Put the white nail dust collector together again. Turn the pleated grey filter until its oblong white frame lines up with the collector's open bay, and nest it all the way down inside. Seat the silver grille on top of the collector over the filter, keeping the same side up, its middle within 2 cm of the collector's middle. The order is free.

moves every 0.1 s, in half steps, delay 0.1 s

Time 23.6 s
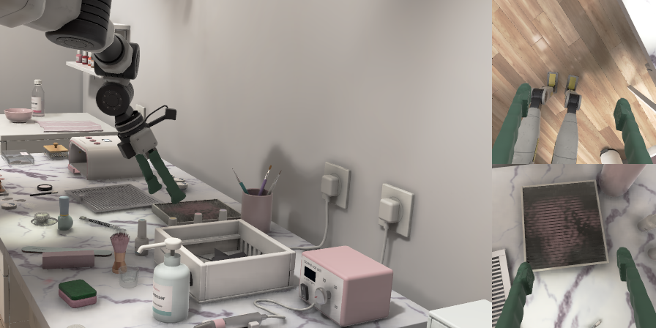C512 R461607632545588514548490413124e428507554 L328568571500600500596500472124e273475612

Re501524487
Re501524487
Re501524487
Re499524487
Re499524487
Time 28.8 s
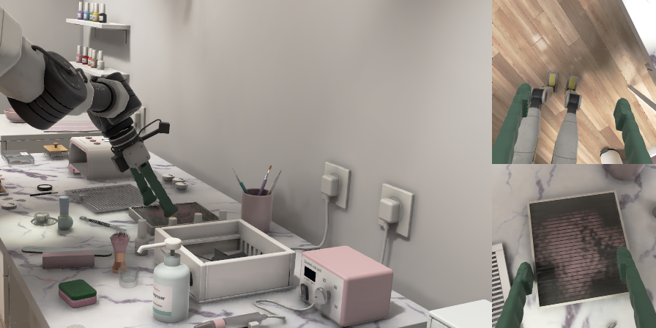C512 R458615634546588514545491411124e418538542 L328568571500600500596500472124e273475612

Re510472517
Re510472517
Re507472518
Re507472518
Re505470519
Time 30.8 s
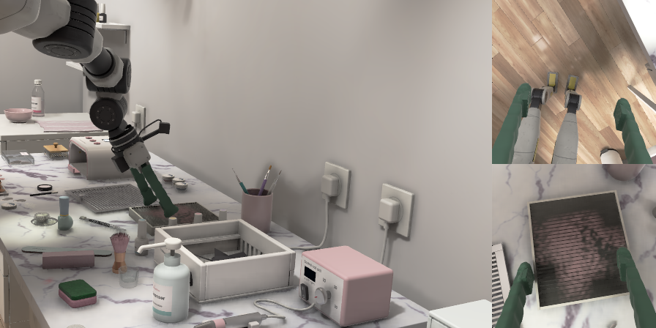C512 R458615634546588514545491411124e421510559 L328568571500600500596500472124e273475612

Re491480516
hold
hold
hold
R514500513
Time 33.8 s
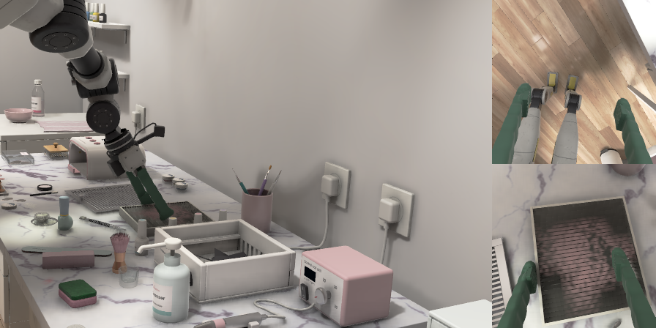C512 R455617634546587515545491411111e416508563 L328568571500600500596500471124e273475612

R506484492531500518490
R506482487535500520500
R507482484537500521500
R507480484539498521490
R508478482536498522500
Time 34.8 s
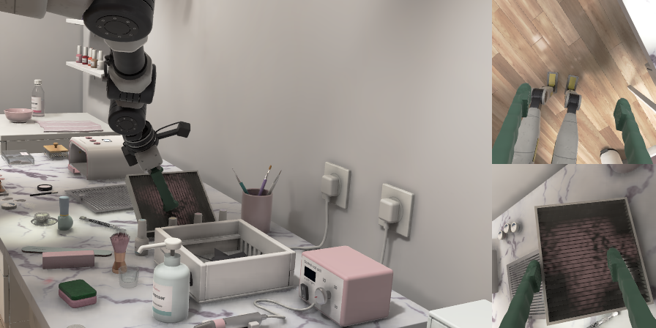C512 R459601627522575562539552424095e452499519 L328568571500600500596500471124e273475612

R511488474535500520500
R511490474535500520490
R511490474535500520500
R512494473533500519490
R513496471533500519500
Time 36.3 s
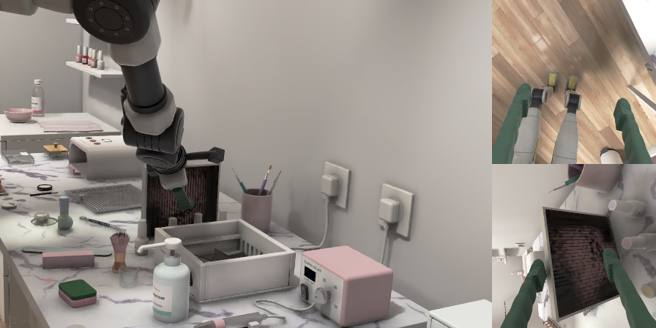C512 R471590604510552585527581448087e457497485 L328568571500600500596500472124e273475612

R506476501471504483490
R508478501471504481500
R507480505471504481496
R504482506471504481500
R502484510471504481495
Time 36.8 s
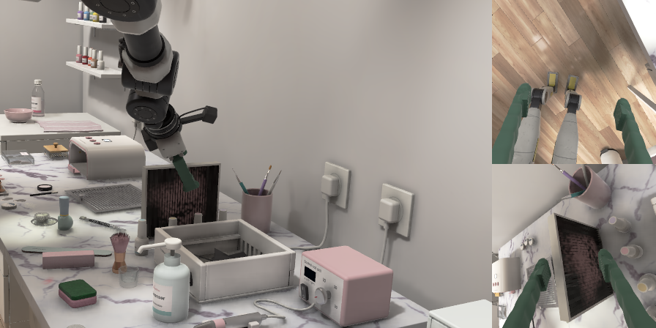C512 R472584604523569569537559428073e458490485 L328568571500600500596500472124e273475612

R502486510472504479500
R501486513472504479495
R500488515472504479500e493490580
R501488518470504478495e489490589
R500490520470504478500e483490598
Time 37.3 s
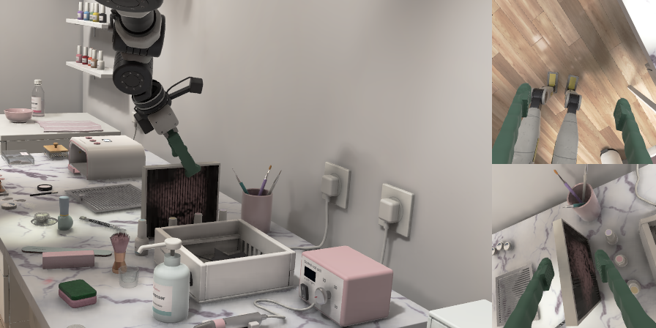C512 R473580607539578549544531416061e458488499 L328568571500600500596500472124e273475612

R497492521472504479495
R497492521472502479500
R496492520474502480500
R496496514482502486500
hold
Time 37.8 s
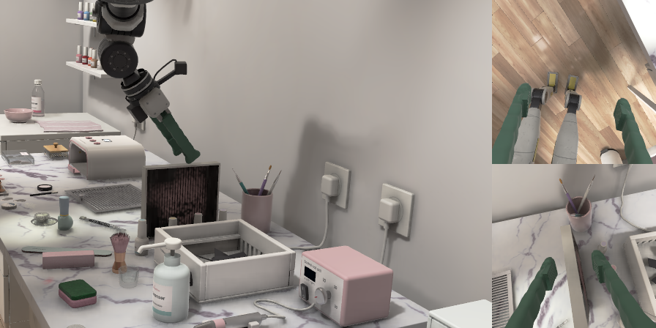C512 R472577612554579530546502411053e452486523 L328568571500600500596500471124e273475612

hold
L501500498
hold
hold
hold
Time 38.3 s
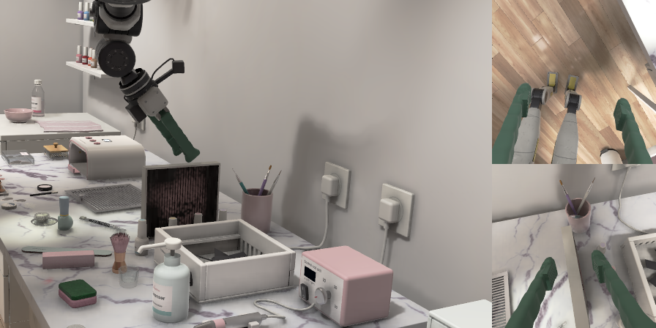C512 R472577612555578528546499411053e450486527 L328568571500600500596500472124e273475612

R498502499
hold
hold
hold
R499522506499496502490
R500542511501492503482
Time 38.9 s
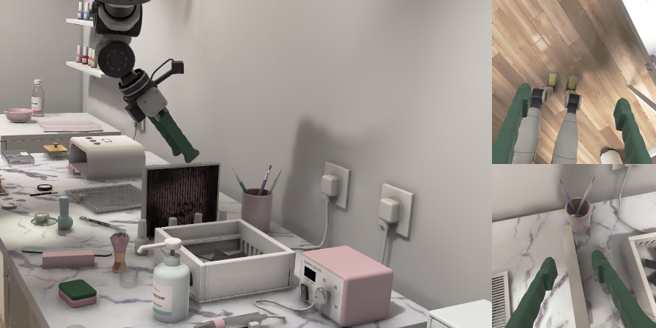C512 R472577612555578528546499411053e450486527 L328568571500600500596500472124e273475612

R499542506
R502530501
R500516500
hold
hold
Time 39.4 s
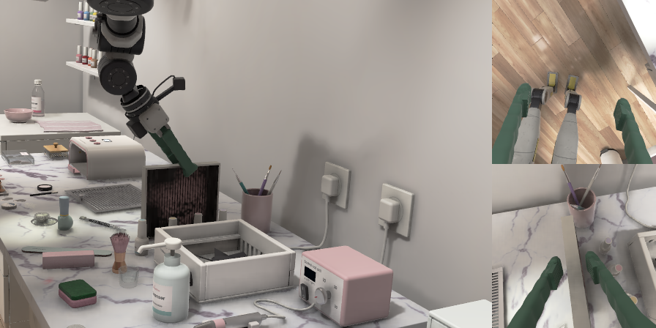C512 R472586614554579530549500413035e450490527 L328568571500600500596500472124e273475612

R500500500500500500464
hold
hold
hold
hold
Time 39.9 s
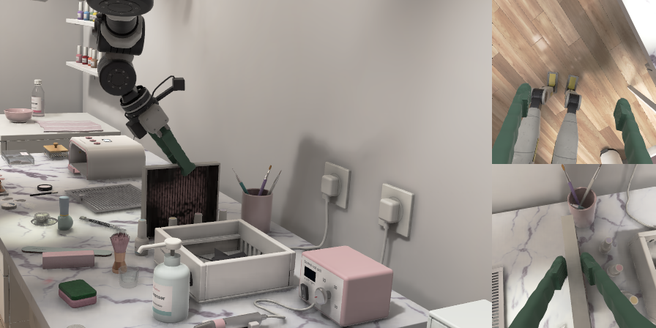C512 R472586614554579530549500413019e450490527 L328568571500600500596500471124e273475612

hold
R500494500
R500468500
R499436502500498500500
R498416504498490499500e508458486
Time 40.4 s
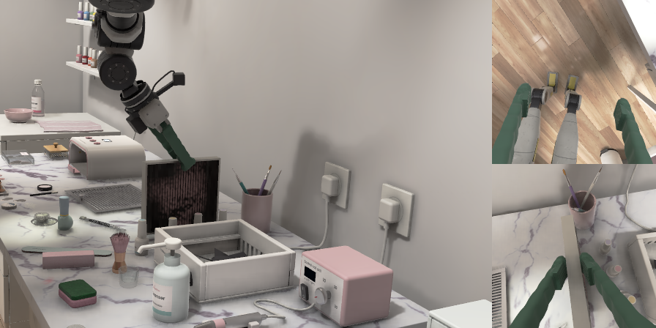C512 R472581614553579531549501413018e450489526 L328568571500600500596500472124e273475612

R498410504496484498500e512452479
R500422500495476498500
R503440493493468495500
R508454482493464495500
R512462473493464495500
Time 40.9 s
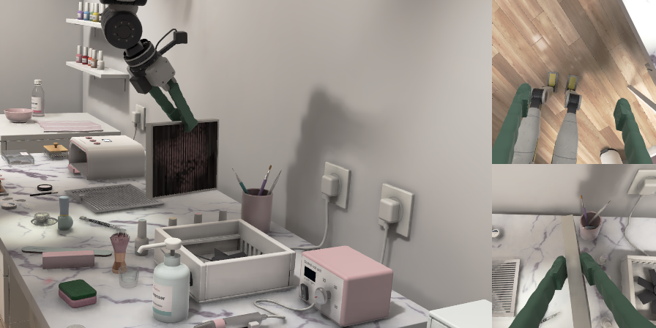C512 R472561613548579538567495426018e454479518 L328568571500600500596500472124e273475612

R513470464496464494500
R513478460496466494500
R513484455496466494500
R514488454496464494500
R515490452497464492500
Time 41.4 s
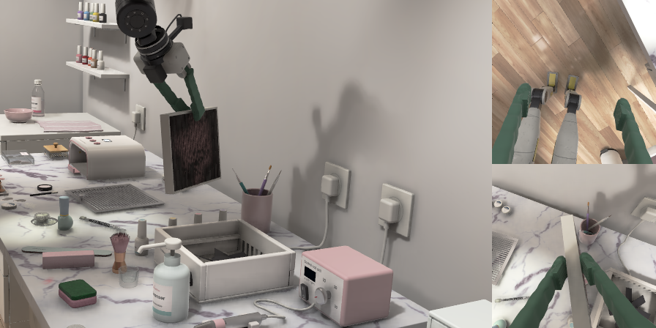C512 R476555603539578549586487451018e458478496 L328568571500600500596500472124e273475612

R517492451497464492500
R518494449499464493500
R520498450499464493500
R520502450499464493500
R523504449499466493500
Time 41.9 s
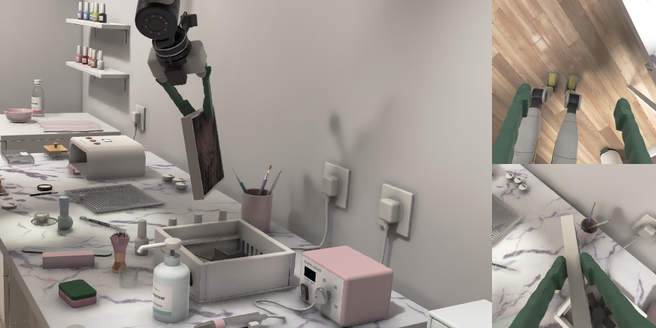C512 R480553589527577558596480483018e458480473 L328568571500600500596500472124e273475612

R525506448500466491500
R527508449500464491500
R527512449501464492500
R530514448501466492500e488510464
R532516446501466492500
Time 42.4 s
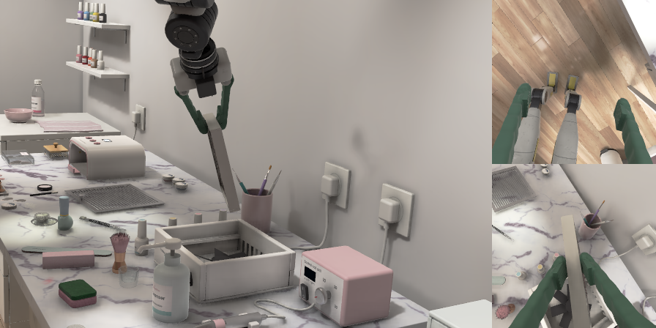C512 R487556575512576564595472515018e454482457 L328568571500600500596500472124e273475612

R532516448503466493500
R529520449502468495500
R526524455501474494500
R522530466501480494500
R515536476502486496500
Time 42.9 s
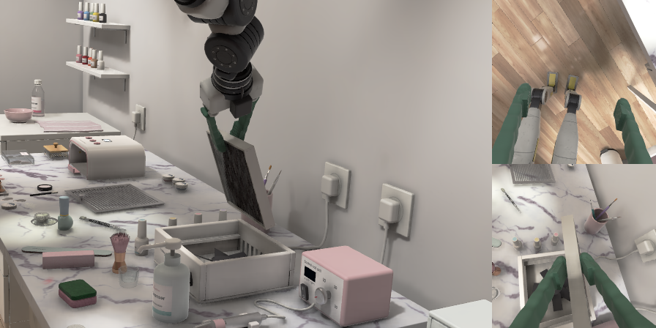C512 R495561562498574567585466540018e452483452 L328568571500600500596500472124e273475612

R509526489
hold
R500500500498500499500
R498498499
hold
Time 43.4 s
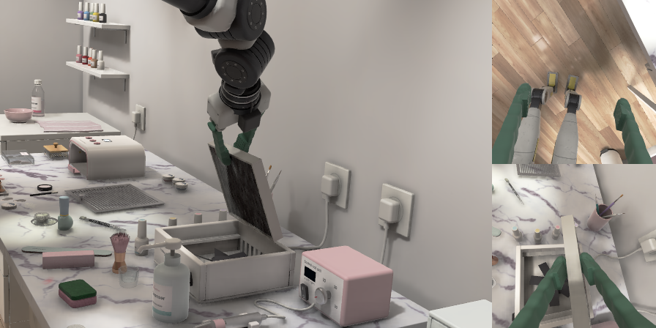C512 R497565560496574567583465544018e452483453 L328568571500600500596500471124e273475612

R500502500
R502512501
R500522500
R500536500
R500544500501500498500
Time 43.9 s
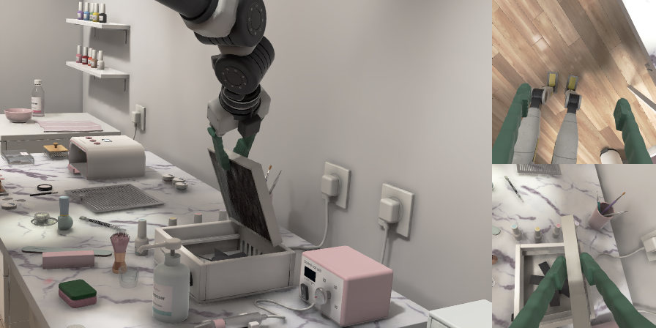C512 R497568560495574567583465544018e452483454 L328568571500600500596500472124e273475612

R500540500
R501530498500500500540
R501516498500500500540
R500504500500500500540
R498500499500500500540
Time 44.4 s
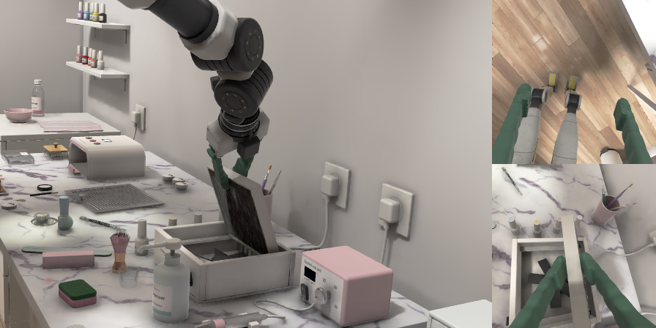C512 R497577560496574568582465544023e454483457 L328568571500600500596500471124e273475612

R500498500500500500536
hold
R500500500
hold
R498504499500500500512
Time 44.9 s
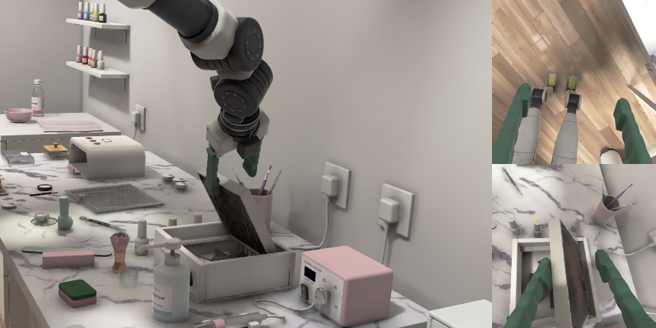C512 R497576560495574567583465544064e453483457 L328568571500600500596500472124e273475612

R487518494
R476536490
R467550481
R463558479
R465564480
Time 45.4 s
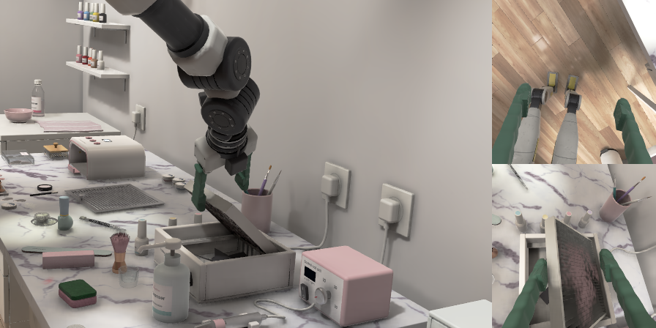C512 R491585557495574567582465544076e453483456 L328568571500600500596500472124e273475612

R472564485
R483548490
R492528494
R493512497
R492504494
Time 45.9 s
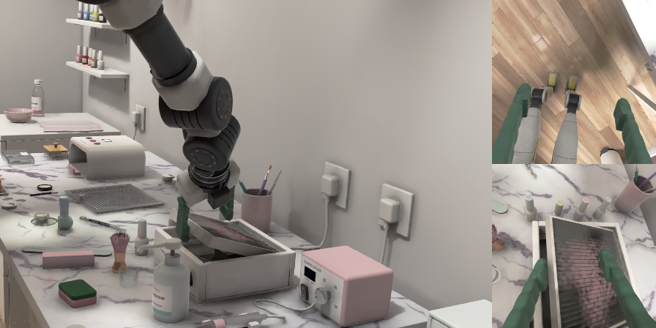C512 R486597554495574567583465544076e454484459 L328568571500600500596500471124e273475612

R490498493
R490498493
R491498496
R490498498
hold
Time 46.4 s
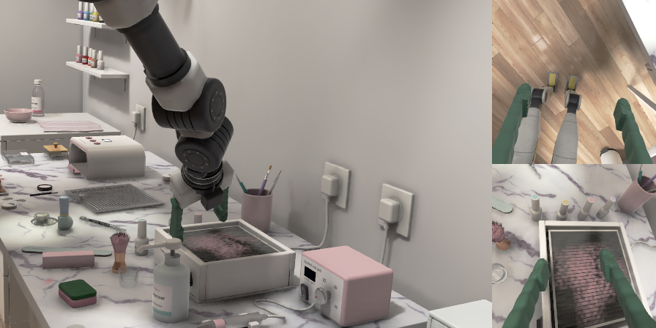C512 R483597552496574567582465544076e454484457 L328568571500600500596500472124e273475612

R499500497
hold
hold
hold
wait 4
R495472502
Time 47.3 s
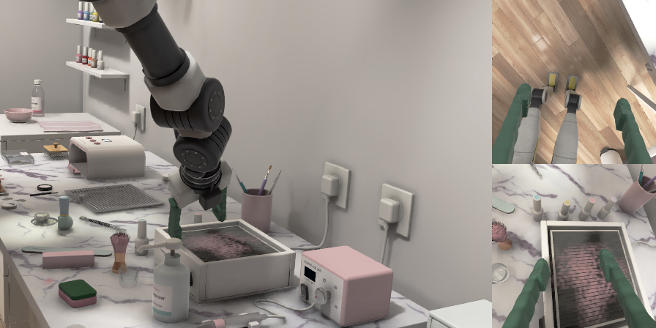C512 R483597552496574567582465544076e453484456 L328568571500600500596500472124e273475612

R485448509497500501500
R469442530
R458454556495498502460
R454476576490498502460
R452496588490498502460
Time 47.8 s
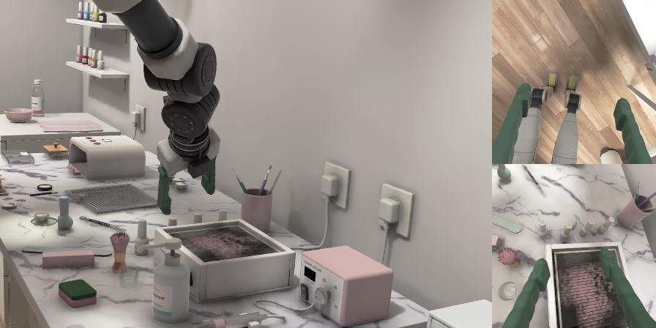C512 R476585560495576565583467545076e452482453 L328568571500600500596500472124e273475612

R451506592493498501500
R448510588493498501460
R446508588493500501500
R444508587491500500500
R442508586491500500500
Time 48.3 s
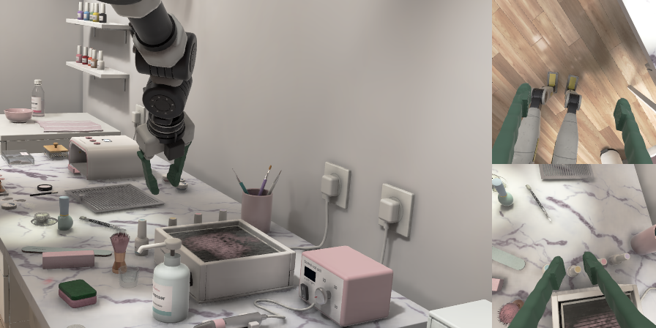C512 R462587585493580559583472549028e457485472 L328568571500600500596500472124e273475612

R443506584492500503500e505506594
R441506583493498501500
R441504583493498501500
R438506582493500501500
R440504583493500501500
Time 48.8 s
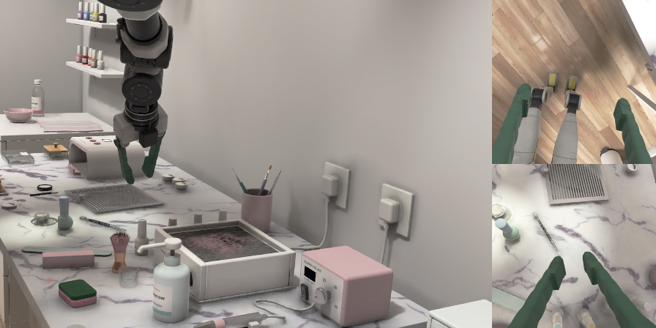C512 R446589608490584553583477551028e458487498 L328568571500600500596500472124e273475612

R440506583493500501500
R437504584494500499500e471502601
R436506581494498499500e464500602
R438504582493498501500
R438504582493500501500
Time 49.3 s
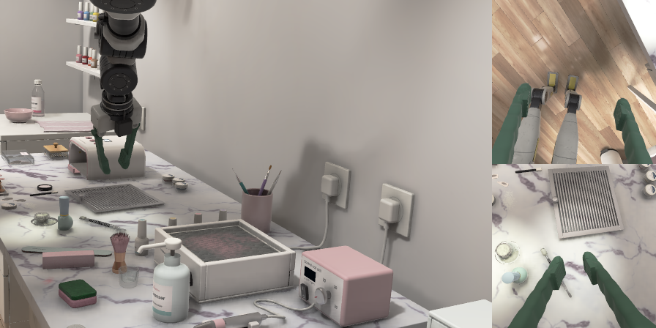C512 R429591630489587547582481554028e451489525 L328568571500600500596500472124e273475612

R438504582494500499500
R438502582496500500500
R438506582496500500500
R439516580494500499500
R443526575496500500500
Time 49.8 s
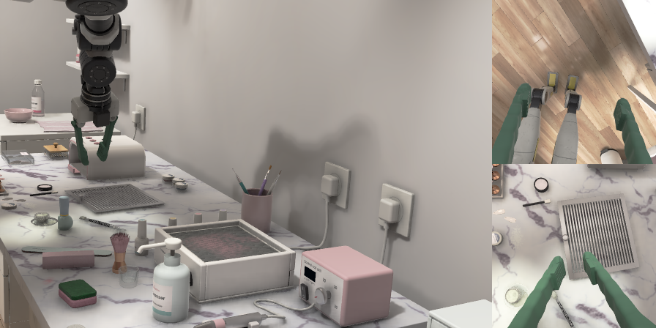C512 R412592653488590542582485555028e435491550 L328568571500600500596500472124e273475612

R457542558496498500500
R473556536
R487558520498500499500
R495552507
R499530502
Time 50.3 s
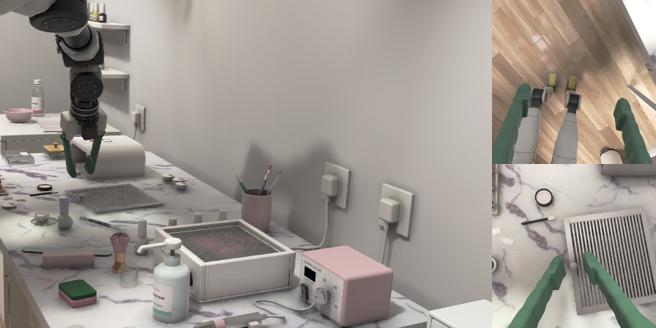C512 R403605664487591538582488556028e415500567 L328568571500600500596500472124e273475612

hold
hold
hold
R501526498
R502550496
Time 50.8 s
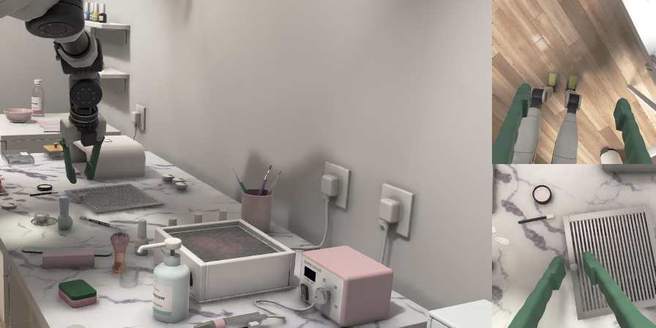C512 R403608664487591539582488556028e413502567 L328568571500600500596500471124e273475612

R500556496
R502542501
R499532502
R500522500
hold
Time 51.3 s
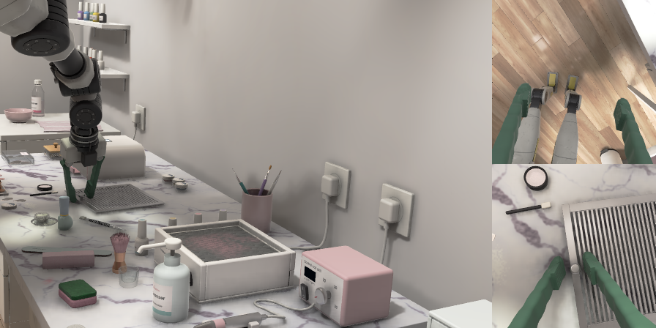C512 R404620664487591538582488556028e406511568 L328568571500600500596500471124e273475612

R500504500
hold
R500504500500500500472
hold
hold
hold
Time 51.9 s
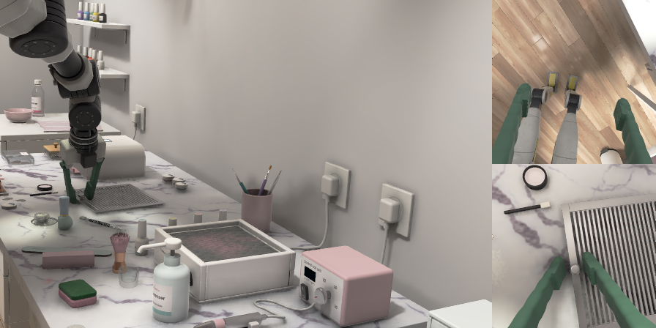C512 R404620664487591539582487556022e406511568 L328568571500600500596500471124e273475612

hold
hold
R501498498
R501476498
R502450501
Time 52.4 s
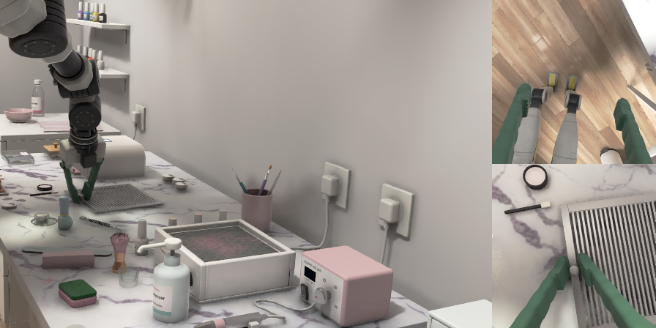C512 R403620664487592538582488556011e406511569 L328568571500600500596500472124e273475612

R501424503
R502412496
R507404488
R518408475498502499500
R535430450
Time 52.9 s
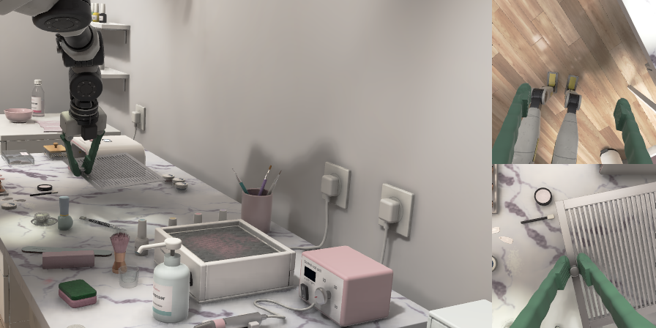C512 R404601663488591539582487556010e419498565 L328568571500600500596500471124e273475612

R549456428497500501500
R559476417
R562484414497500501500
R561492411498502499500e563480421
R560492413498502499500
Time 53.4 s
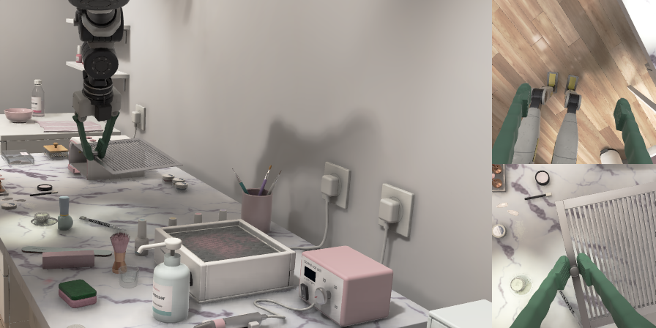C512 R417589644488592538582488555010e438489547 L328568571500600500596500472124e273475612

R558492412496502498500
R559494410
R559494410496502498500
R559496410
R557496411496502498500
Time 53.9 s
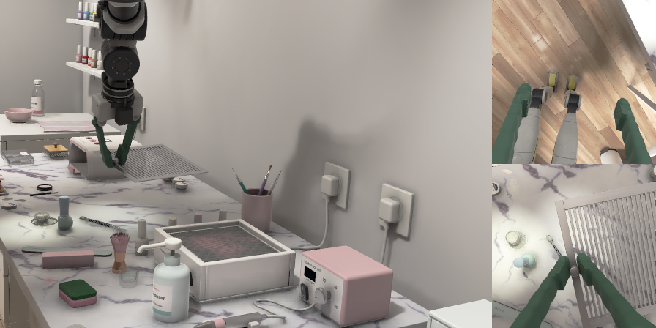C512 R433587620490593536583487554010e451485525 L328568571500600500596500472124e273475612

R557498411496502498500
R556500409496504498500
R554504408496504498500
R554504408495502498500
R552506407495502498500
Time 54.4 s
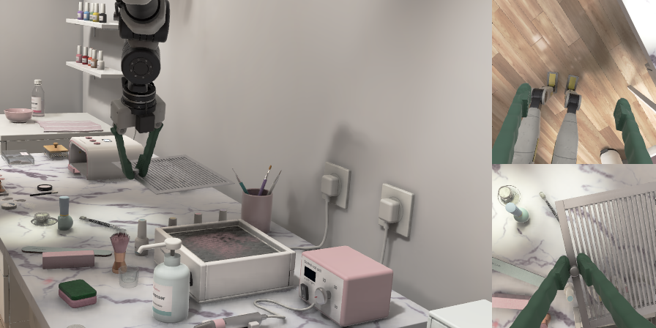C512 R448587595493594534585488552010e458484501 L328568571500600500596500472124e273475612

R552506407497504497500
R550508406497504497500
R550508406495504498500
R549510408495504498500
R548510410495504498500
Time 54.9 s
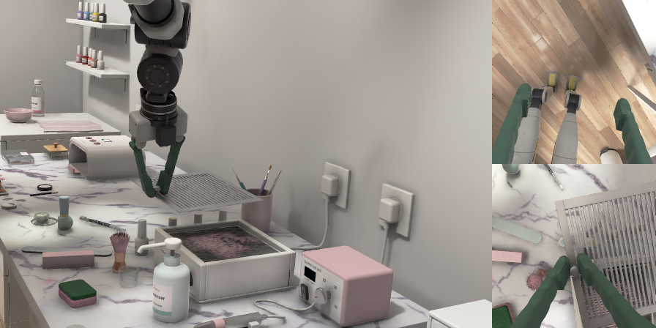C512 R462589570496595531586488550010e458483480 L328568571500600500596500472124e273475612

R545510413495504498500
R539514426495504496500
R533520440497504497500
R521530461497502497500
R512536479
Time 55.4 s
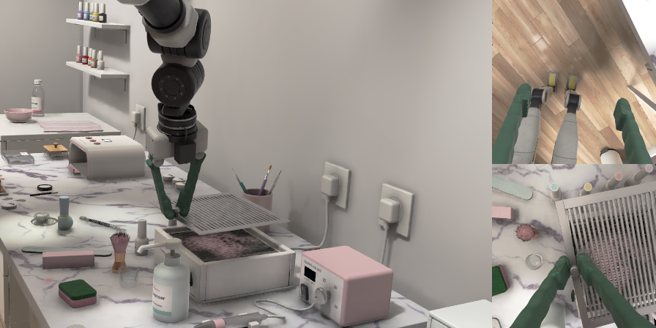C512 R473593548499596527587488547010e456483465 L328568571500600500596500472124e273475612

R505524493
R501508498
hold
hold
R499508506501506503500
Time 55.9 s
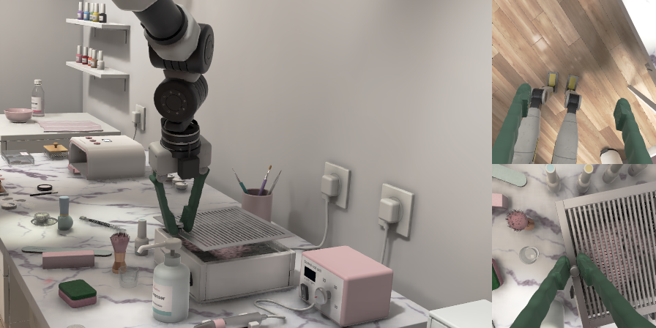C512 R475598546500597526587488547010e456483465 L328568571500600500596500471124e273475612

R499518513502510505500
R500522511501508503500
R498520504
R500516500
R501512498
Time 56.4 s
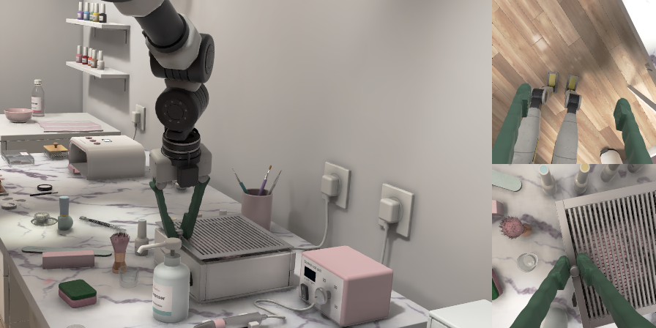C512 R475602548499596527590490542010e457484468 L328568571500600500596500472124e273475612

R502508496
R501508494
R503508493
R505508489
R505508489
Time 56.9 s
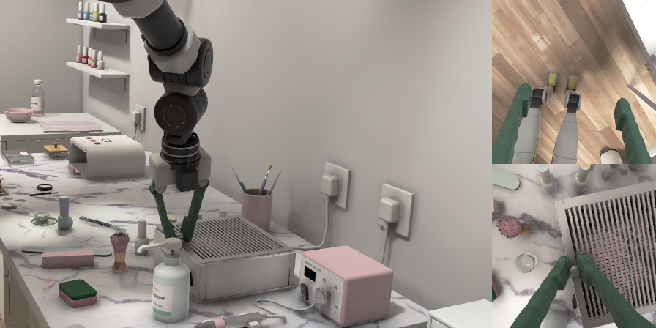C512 R475603547499596527590489542010e457484469 L328568571500600500596500472124e273475612

R503504493
hold
hold
hold
R503504493500500500516
hold
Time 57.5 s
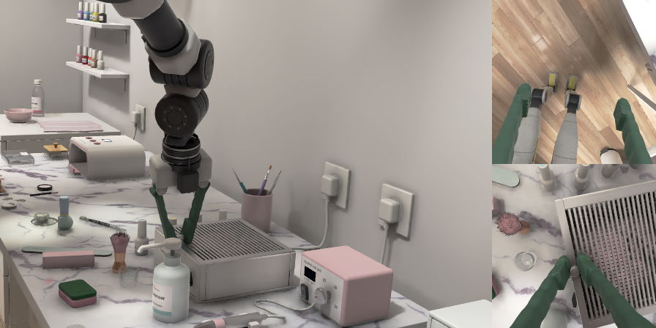C512 R475604547499596527590489543010e457484469 L328568571500600500596500472124e273475612

hold
hold
hold
hold
R503502499499500502504
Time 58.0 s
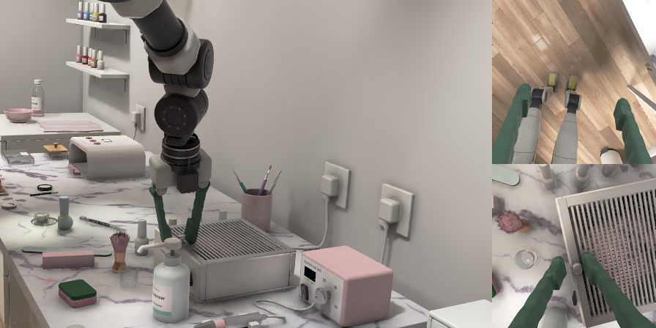C512 R475603546499596527590489543025e457484468 L328568571500600500596500471124e273475612

R502486501
R503464503500500500516
R500436500
R499416493500500500523
R500408491
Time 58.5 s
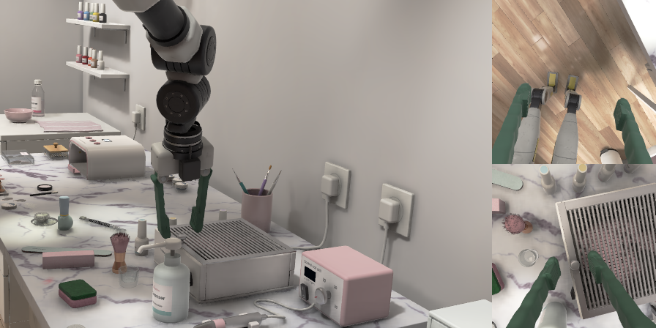C512 R476596546499596527590489543045e456483464 L328568571500600500596500471124e273475612

R500412491
R501430494499500502500
R500450496
R499474497
R501492498
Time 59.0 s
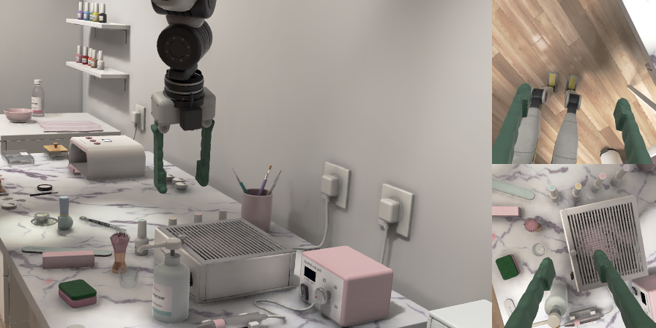C512 R475575544499596527590489542060e453480456 L328568571500600500596500472124e273475612

hold
hold
hold
hold
hold
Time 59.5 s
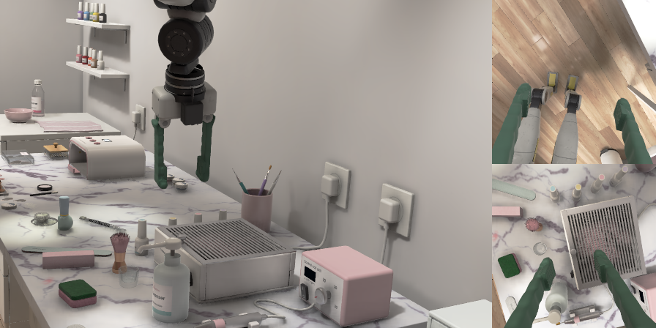C512 R476574544499596527590489542060e454480456 L328568571500600500596500471124e273475612

hold
hold
hold
hold
hold
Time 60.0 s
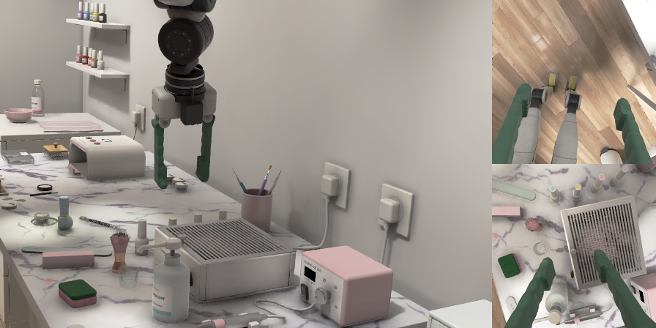C512 R476574544499596527590489542060e454480457 L328568571500600500596500471124e273475612

done
